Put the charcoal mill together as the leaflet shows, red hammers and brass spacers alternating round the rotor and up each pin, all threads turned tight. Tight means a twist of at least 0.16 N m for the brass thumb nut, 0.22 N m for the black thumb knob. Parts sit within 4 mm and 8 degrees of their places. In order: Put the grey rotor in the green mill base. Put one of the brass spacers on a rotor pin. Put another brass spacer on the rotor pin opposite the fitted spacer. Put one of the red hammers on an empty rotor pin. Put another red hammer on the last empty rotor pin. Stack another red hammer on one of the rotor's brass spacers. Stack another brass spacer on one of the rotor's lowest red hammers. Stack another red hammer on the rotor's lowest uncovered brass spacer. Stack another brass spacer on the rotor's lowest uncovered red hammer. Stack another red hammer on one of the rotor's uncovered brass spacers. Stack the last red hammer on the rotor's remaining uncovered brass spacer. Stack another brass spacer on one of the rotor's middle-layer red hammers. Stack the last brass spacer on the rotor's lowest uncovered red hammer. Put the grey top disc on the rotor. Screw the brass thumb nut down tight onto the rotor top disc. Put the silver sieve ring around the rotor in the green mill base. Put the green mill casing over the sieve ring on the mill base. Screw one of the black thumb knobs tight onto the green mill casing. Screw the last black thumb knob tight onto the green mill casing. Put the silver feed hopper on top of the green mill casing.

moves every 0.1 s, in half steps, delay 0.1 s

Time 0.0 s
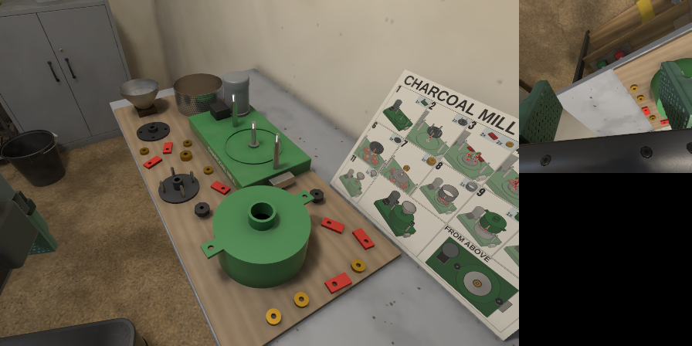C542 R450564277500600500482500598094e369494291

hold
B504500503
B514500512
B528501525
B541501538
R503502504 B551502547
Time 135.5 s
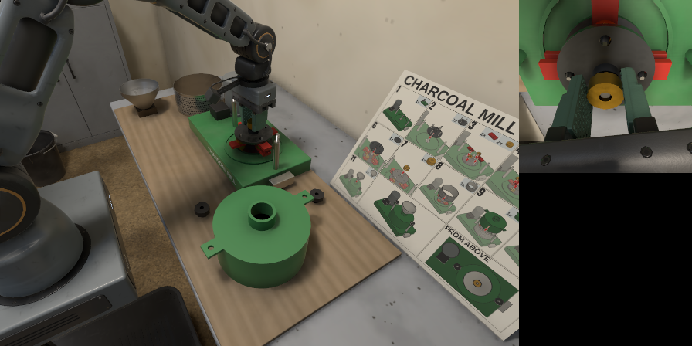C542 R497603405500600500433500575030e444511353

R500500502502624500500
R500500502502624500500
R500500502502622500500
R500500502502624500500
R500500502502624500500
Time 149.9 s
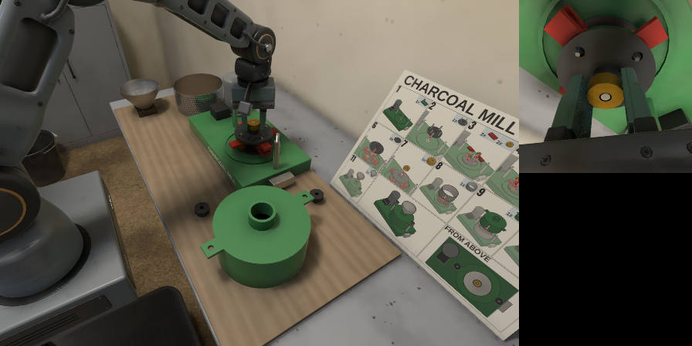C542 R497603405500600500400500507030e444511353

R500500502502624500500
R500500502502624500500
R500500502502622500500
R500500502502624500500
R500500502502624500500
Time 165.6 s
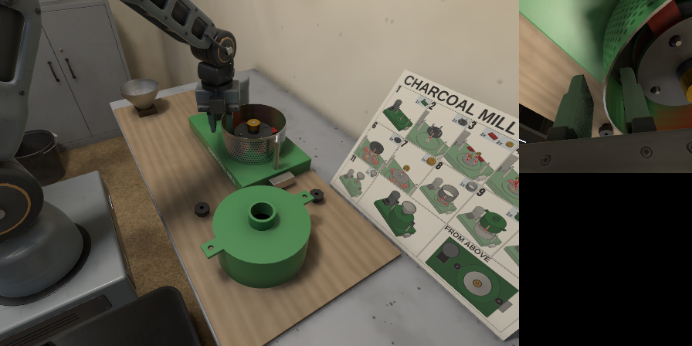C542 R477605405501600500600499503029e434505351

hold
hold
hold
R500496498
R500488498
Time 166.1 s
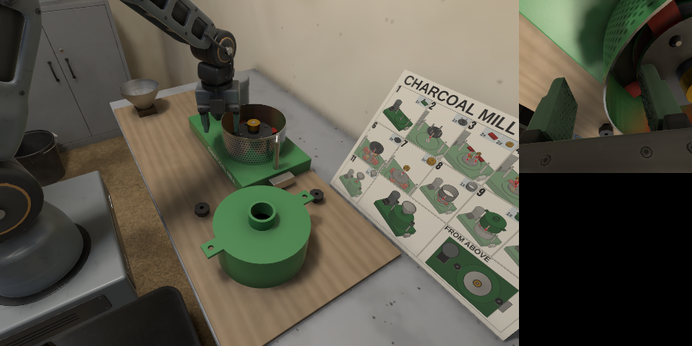C542 R477605405501600500600499503062e434505351

R502472498
R502454498
R505448483500496500500
R514454461500490500500
R524470434500484500500
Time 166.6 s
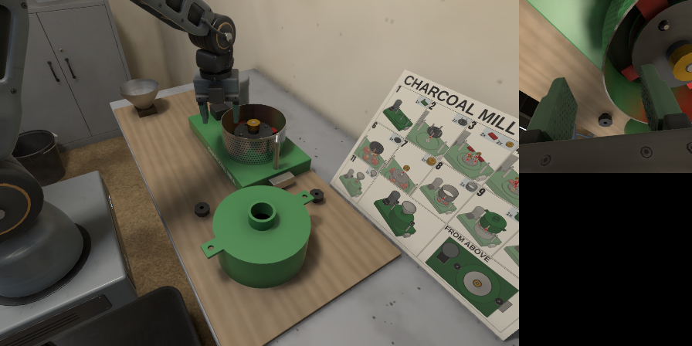C542 R478597404501600500600499504062e432502347

R534484408500478500500
R540494391498474500500
R542500382498472500500
R542504382498470500500
R544506380498470500500
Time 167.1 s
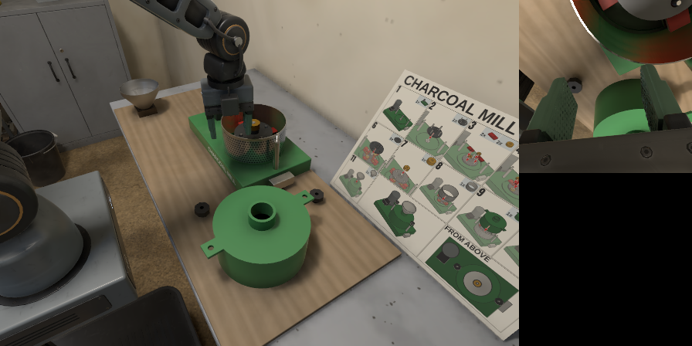C542 R486593380501600501597499523062e429498334

R544510380498470500500
R544516380498472500500
R543518386498472500500
R540520395498474500500
R531518414498480498500
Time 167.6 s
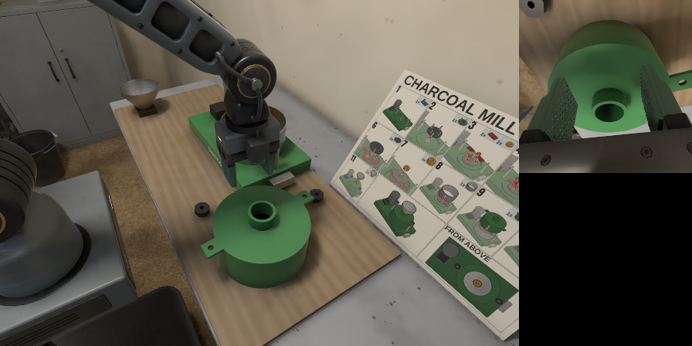C542 R497596349500600501588500548062e431497326

R521514440498486498500
R513510466498492500500
R508504487500496500500
hold
hold
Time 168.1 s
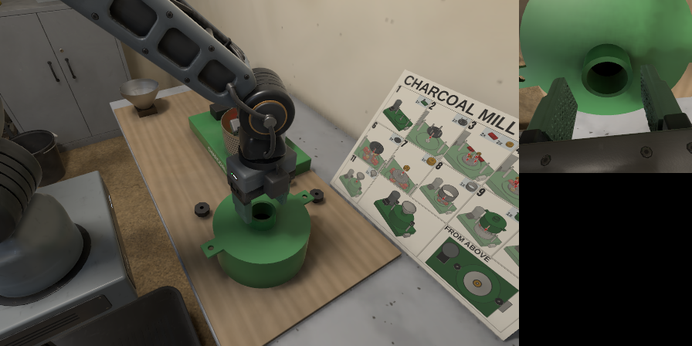C542 R502599335500600500582500558062e435498322

hold
hold
R500510502
R500522502
R500534502
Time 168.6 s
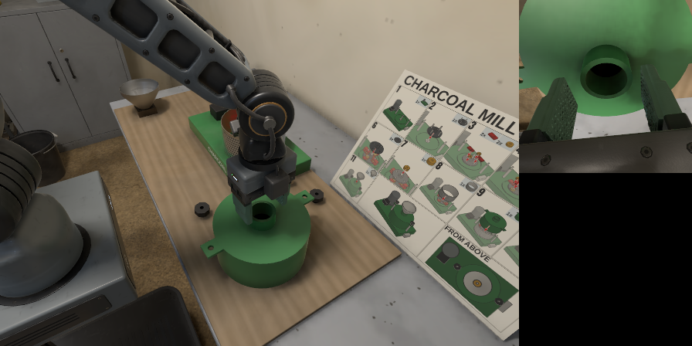C542 R502600336500600500582500558062e435498323

R502538502
R502532500
R502520500
hold
hold
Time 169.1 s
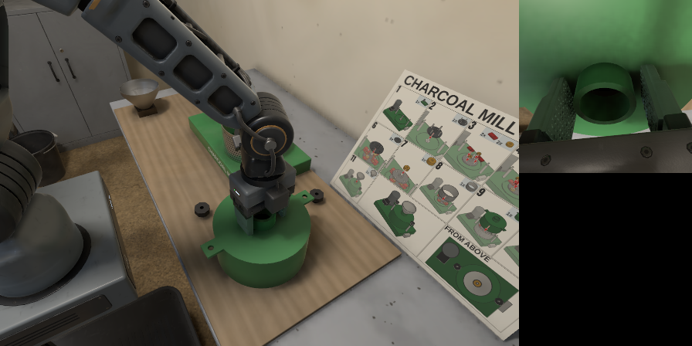C542 R503607336500600500582500558062e441500324

hold
R498500500500502500460
R500500500500502500460
R500500500500500500460
hold
R500500500500500500460
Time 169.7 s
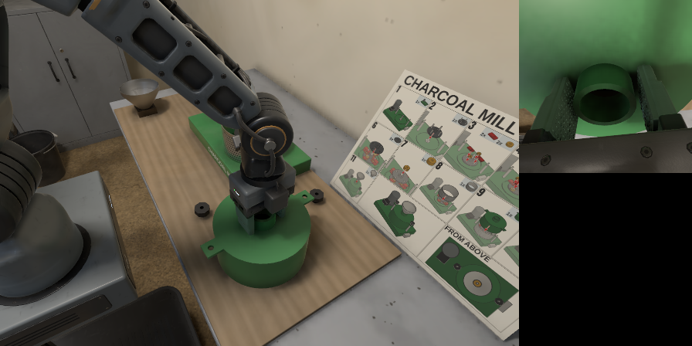C542 R502607336500600500582500557052e441500324

R500500500500500500460
R500500500500500500490
R500500500500500500490
R500494502500500500490
R501482504500498500500
R500460512500492498500
R498434527500484498500
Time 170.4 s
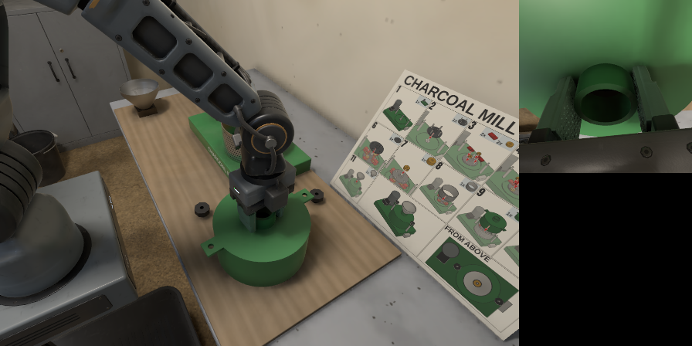C542 R502607336499600500582500558050e440500324

R497410543500474500500
R495398557500466500500
R494394564500460500500
R494398566500458500500
R497404569502456500500
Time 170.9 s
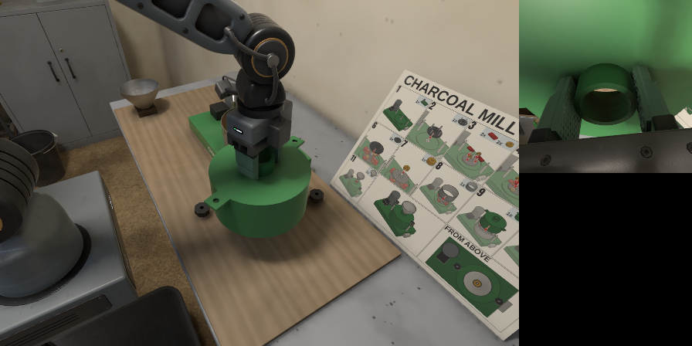C542 R501586348500600499565501576050e430496324

R494412576502454498500
R491434586500448500500
R491456601500438500500
R493478610500432500500
R492486617502428500500
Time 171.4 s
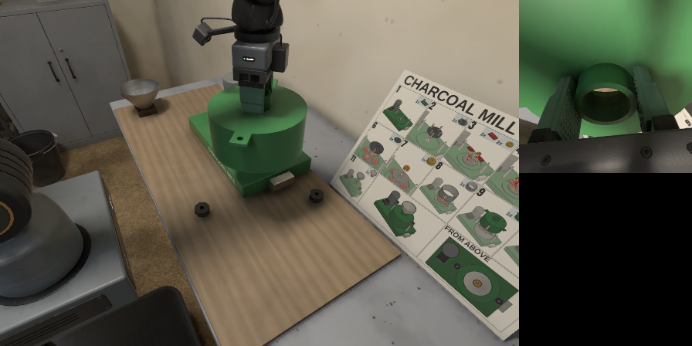C542 R500568369500600499524501597050e428496328

R492492615502430500500
R492494615502430500500
R492504603500436500500
R493518582500450500500
R496536553500468500500
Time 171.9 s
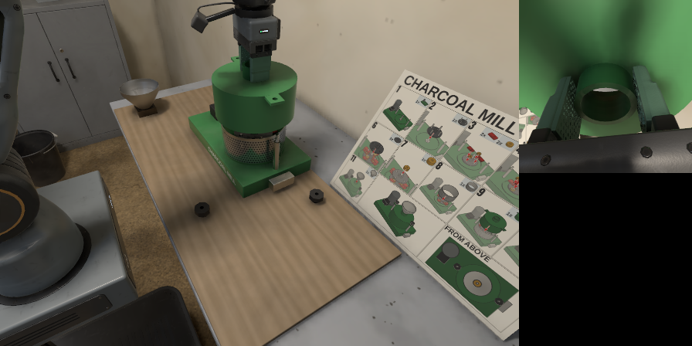C542 R497568400500600499458500591050e436502342

R498556527502484498500
R499566506502494498500
R500566498
R500554498
R500538498
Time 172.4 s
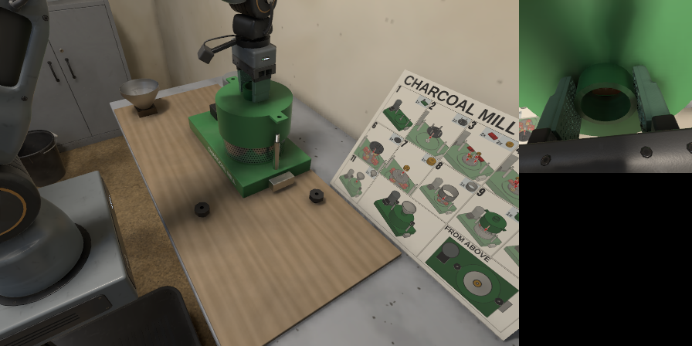C542 R497582406501600500447500585050e439506348

R500516498
R500502498
R500496500
hold
hold
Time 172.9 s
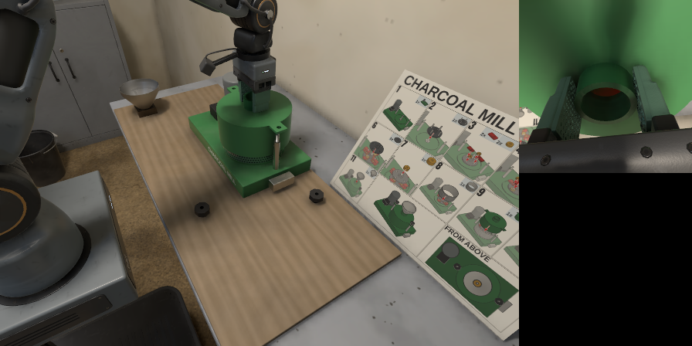C542 R497589405501600500448500585050e441507349

R498498500500500502500
R498506498498500502500
R498514498498500502500
R498516498
R498518500
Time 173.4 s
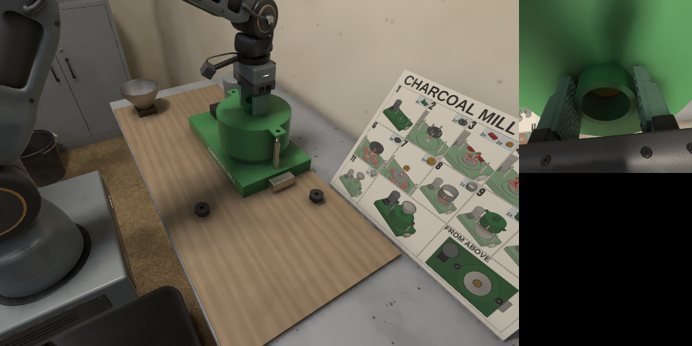C542 R497591405499600499448500585050e441508350

R500520500
R500514500
R500506500
hold
R498496498
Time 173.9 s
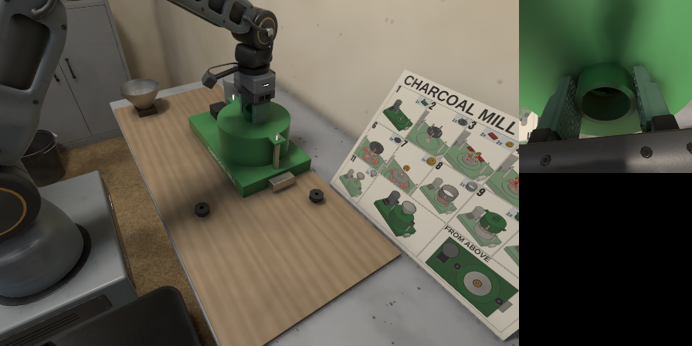C542 R497596406499600499448500585050e443509351

hold
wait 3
R500502500500500500510
R500502500500500500507
hold
hold
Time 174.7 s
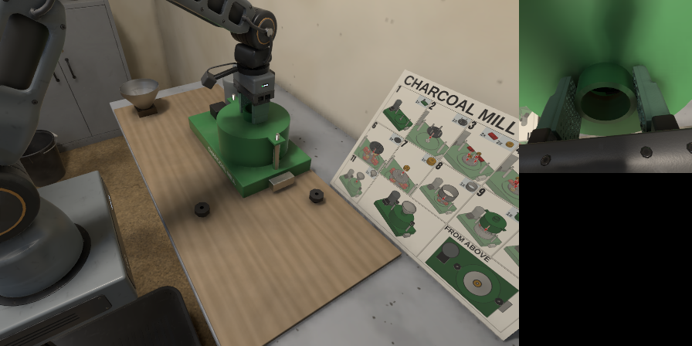C542 R497596406499600499448500585050e443509352

hold
hold
R500496500
R500486500
R500470498
R502452498500498500500
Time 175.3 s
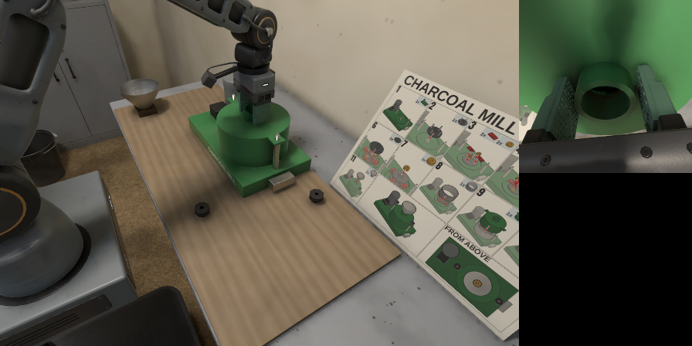C542 R497596406499600499448500585057e443509351

R511448490500488500500
R525454476500472500500
R542474457500448500500
R561492438500424500500
R573508426500408500500
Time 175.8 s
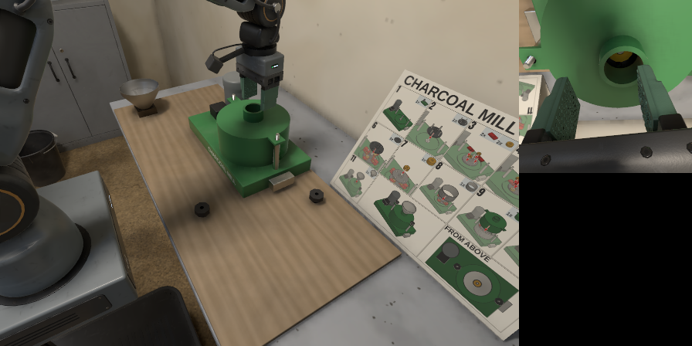C542 R500585402499600499436500577057e442507347

R580516419500400500500
R578526419502402500500
R571540426500408500500
R563562436500418498500
R554584445500430498500
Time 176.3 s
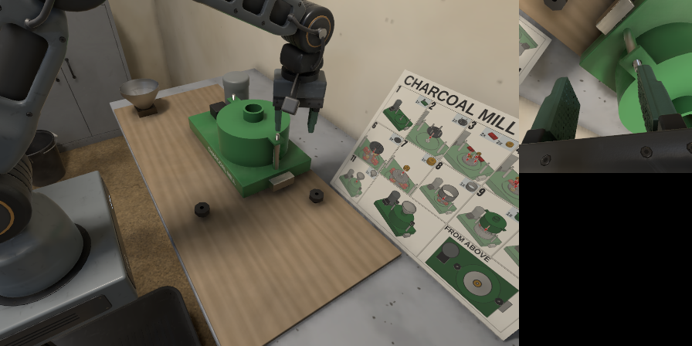C542 R519589382499600500400499505057e452510342

R545596452500442498500
R538600460500450500500
R530584471500462498500
R521560480500474498500
R513532490500486498500
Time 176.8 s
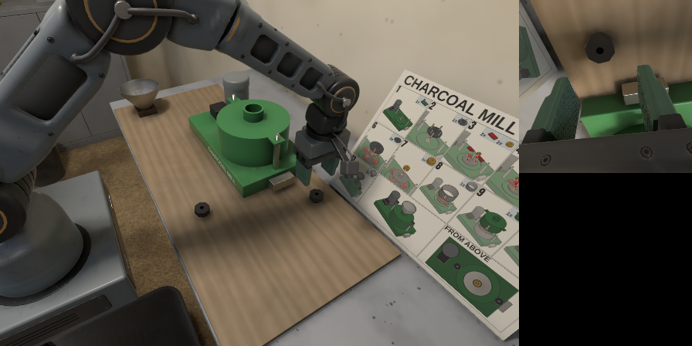C542 R531611369499600500413499451057e464521340

R503512495500494500500
hold
R500500500
hold
R500506500500500500485
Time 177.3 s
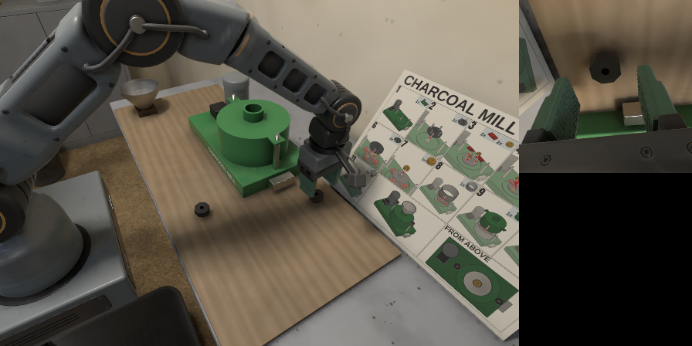C542 R534617367500600500418500443057e466523340

R498516500
R498528500500502500500
R500538500
R500536500
R500524500
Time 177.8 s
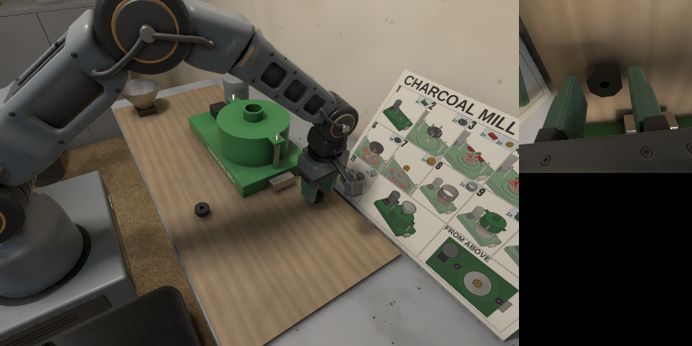C542 R533624367500600500417500444042e468525341

R500512500
hold
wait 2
R500500500500500498460
R500500500500500498460
R500500500500500500460
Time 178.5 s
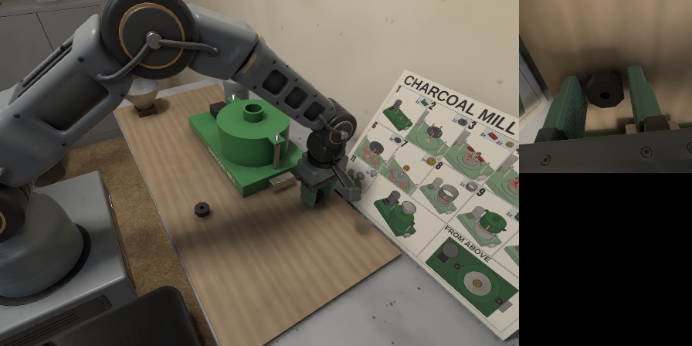C542 R533626367500600500417500444042e469527341

hold
R500500498500500500465
hold
R498494500
R498484502500498500500
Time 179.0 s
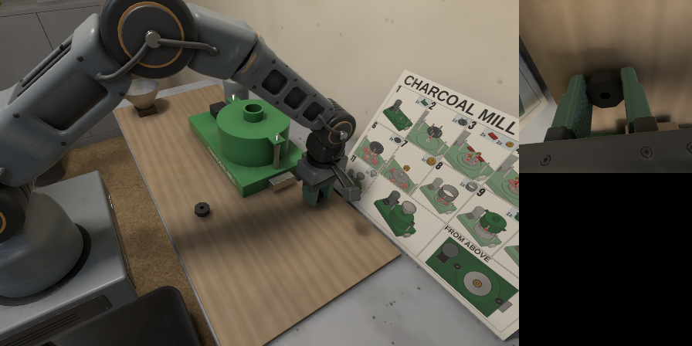C542 R533626367500600500417500444031e469527341

R491462507500486500500
R480436513500470500500
R467412521500452500500
R456396529500436502500
R447392535498424502500
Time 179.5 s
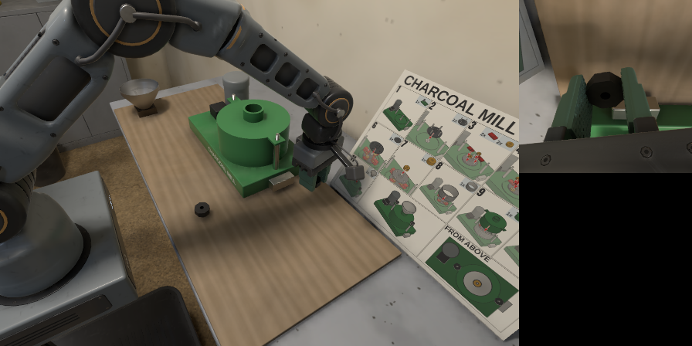C542 R531616369501600500426501432030e462519341

R443394539498418500500
R441408539500414500500
R441430539500414502500
R451454534500426502500
R464474526500446502500
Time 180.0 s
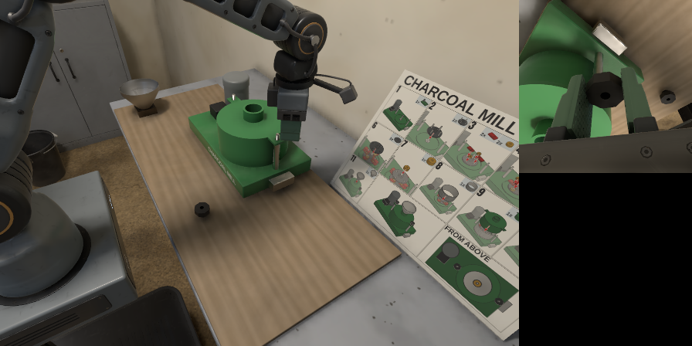C542 R515589380501600500496500400030e447506340

R480490515500468500500
hold
R498500500
hold
hold
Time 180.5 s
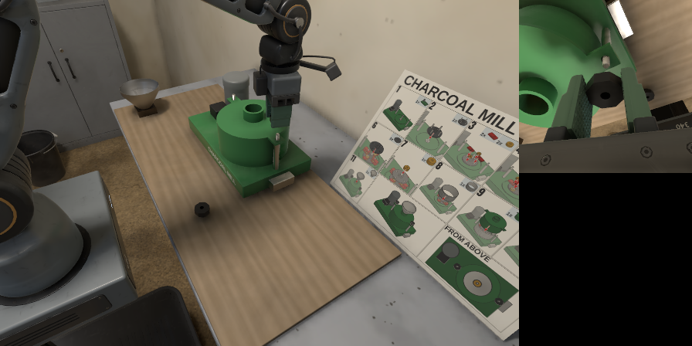C542 R510585383501600500523500403030e443505340

R502508500
R502518500
R502526500
R502526500
R502524500
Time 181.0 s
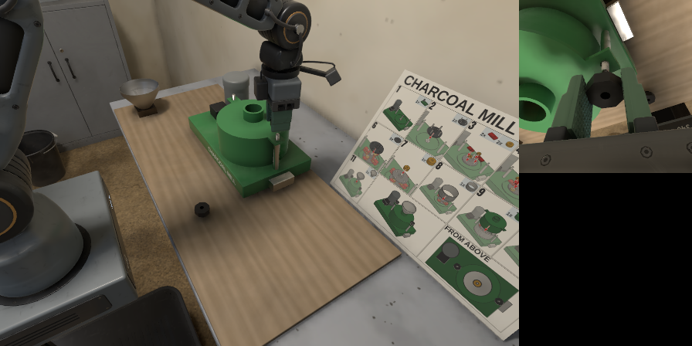C542 R510588383500600500522500403030e444505340

R502520500
R500514500
R500508500
R500504500
hold
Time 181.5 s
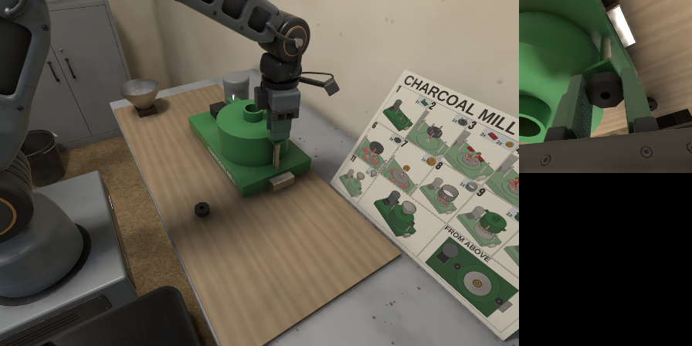C542 R510593383500600500522500403031e446506341

hold
R502502500500548500500
R502502500500598500500
R502502500500620500500
R502502500500624500500
R502502500502624500500
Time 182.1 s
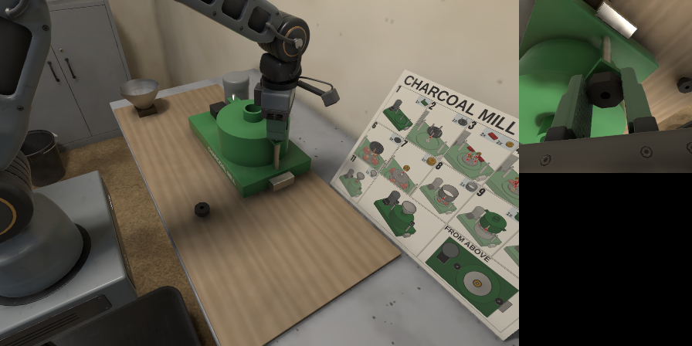C542 R510593383500600500468500405030e446506341

R502502500502624500500
R502502500502624500500
R502500498502622500500
R502500498502622500500
R502500498502622500500
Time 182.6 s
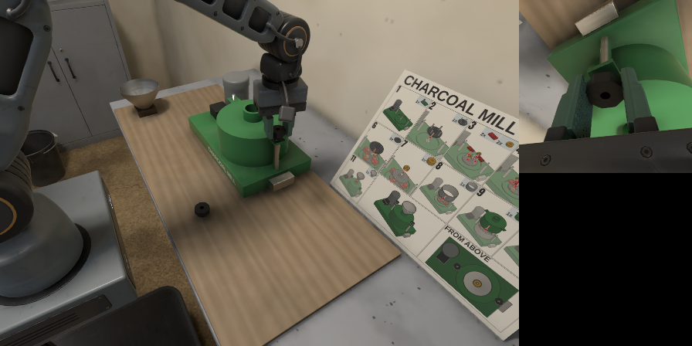C542 R510593383500600499401500486030e446507342

R502500498502624500500
R502500498502624500500
R502500498502624500500
R502500498502622500500
R502500498502622500500
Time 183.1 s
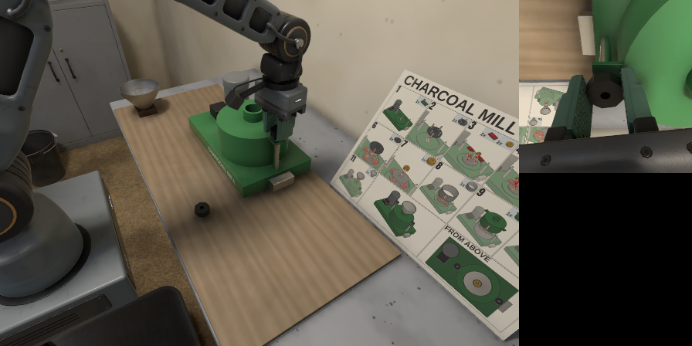C542 R511593383500600500434500575030e446507342

R502500498502622500500
R500500498502624500500
R500500498502624500500
R500500498502622500500
R500500498502622500500
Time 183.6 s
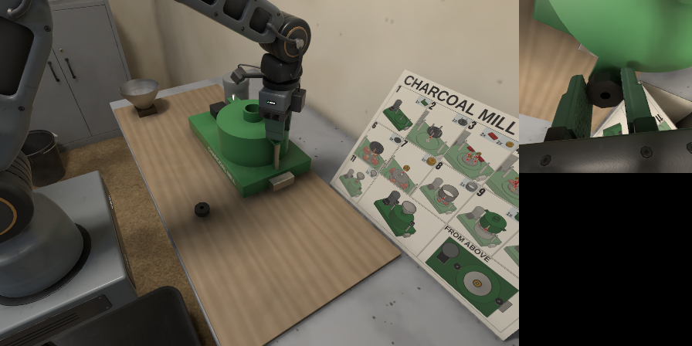C542 R511593383500600500547500588030e446507342

R500500498502622500500
R500500498502622498500
R500500500502624498500
R500500500500624500500
R500500500500624500500
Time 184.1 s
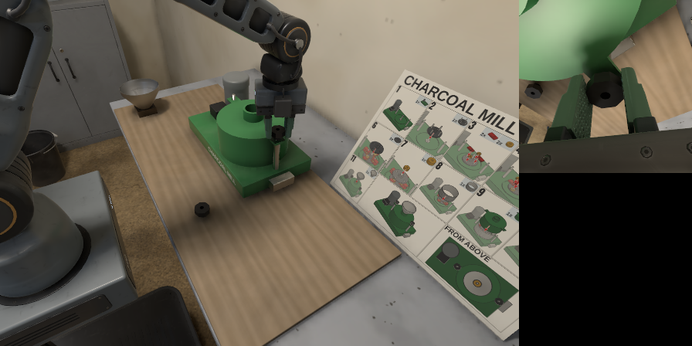C542 R510593383500600500600500498030e446507341

R502500500502614498500
R502500500500572498500
R502500500500528500500
hold
hold
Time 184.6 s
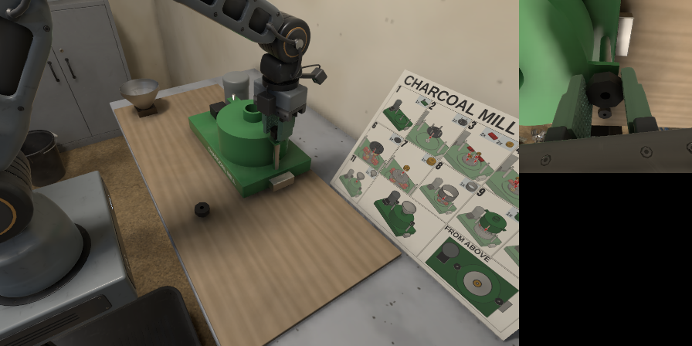C542 R510593383500600500570500429030e446507341

R502500500500500500510
R502500500500500500509
hold
hold
R498500500500492500500
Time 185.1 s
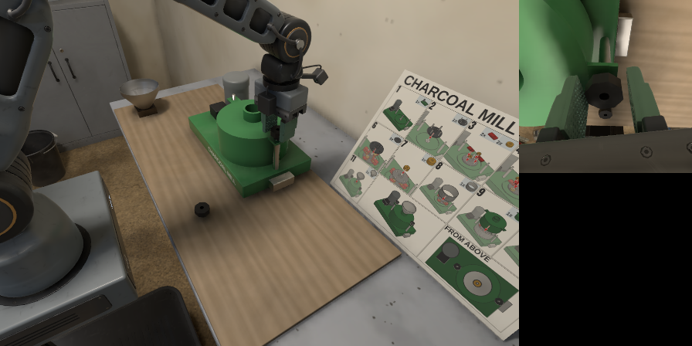C542 R511593383500600500570500428039e446507341

R498500500500452500500
R500498500500410498500
R500498500500388498500
R500500500500384500500
R500502500498382500500
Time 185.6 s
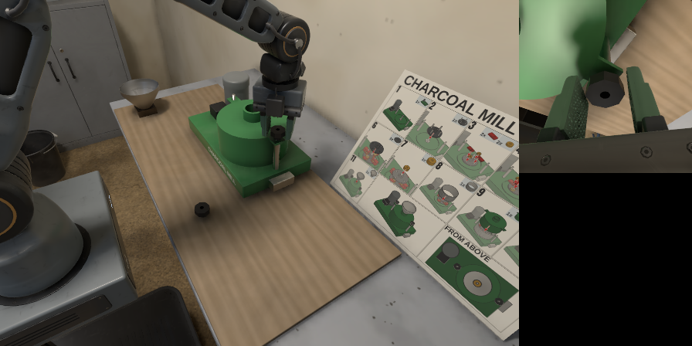C542 R511593383501600500597499474039e446506341

R502500500498382500500
R500500500500382500500
R500500500500382500500
R500500498500384500500
R500500500500384500500
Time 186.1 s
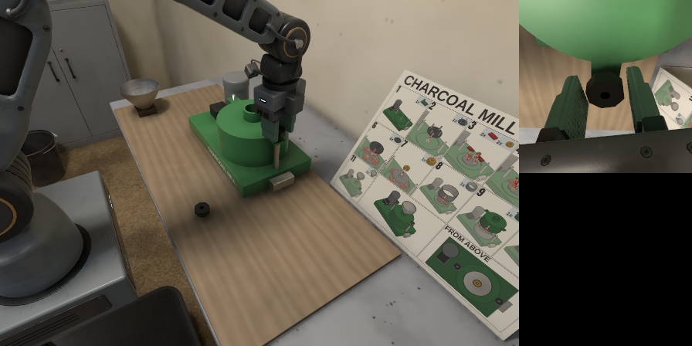C542 R511593383501600500562500578039e446507341

R500500500500382500500
R500500500498380500500
R500500500498382500500
R500500500500384500500
R500500500500382500500
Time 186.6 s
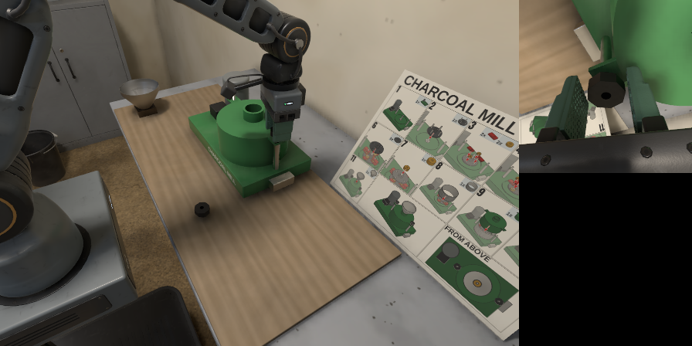C542 R511593383500600500462500592039e446507341

R500500500500384500500
R500500500500382500500
R500500500500382498500
R500500500500382498500
R500500500498382500500
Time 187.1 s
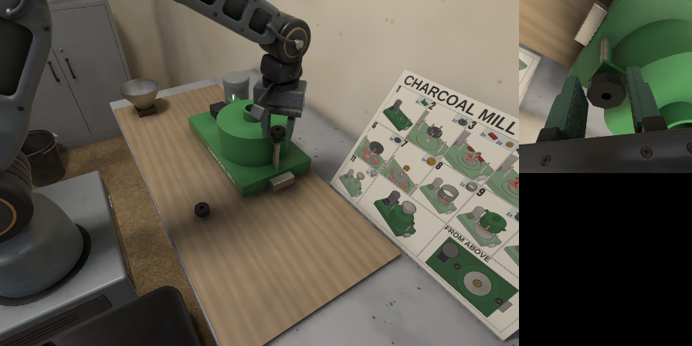C542 R511593383500600500401500513039e446507341

R500500500498382500500
R500500500500382500500
R500498500500382500500
R500500500500384500500
R500500500500384500500
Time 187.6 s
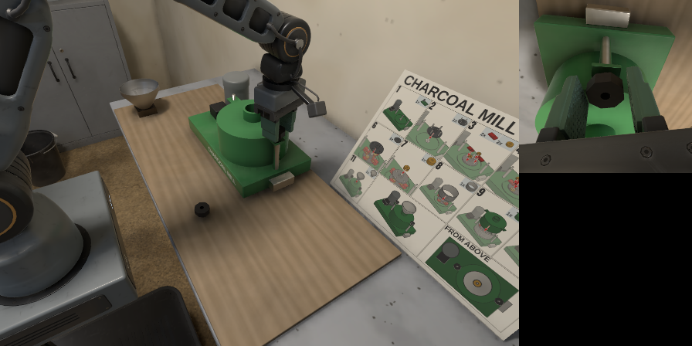C542 R511593383500600500441500419039e446507341

R500500500500392500500
R500500500500428498500
R500500500
R500500500500496500500
hold
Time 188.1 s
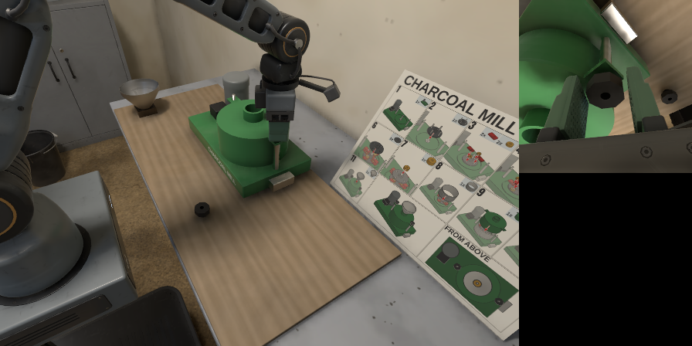C542 R511593383501600500499500400039e446506341

hold
R500500498500500500460
hold
hold
hold
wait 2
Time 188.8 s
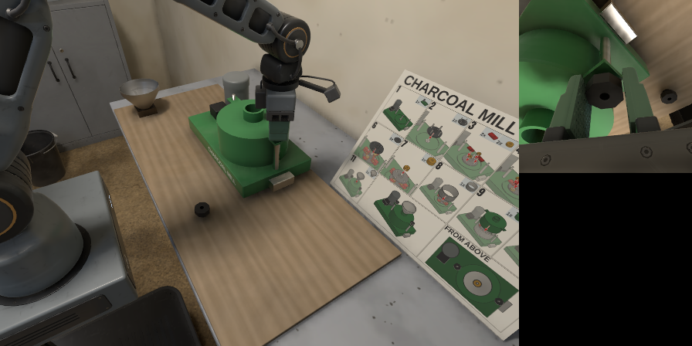C542 R511593383500600500499500400031e446507341

R500498500500508500500
R500498500500548500500
R500500500500590500500
R500500500500612500500
R500500500500618500500
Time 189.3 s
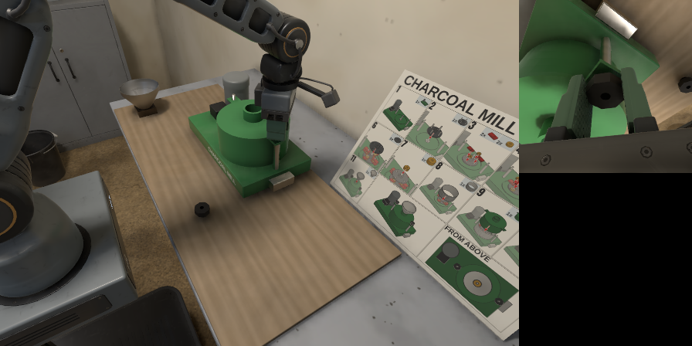C542 R511593383500600500468500405030e446507342

R500500500502618500500
R500500500502616500500
R500500500502616500500
R500500500502618500500
R500500500502618500500
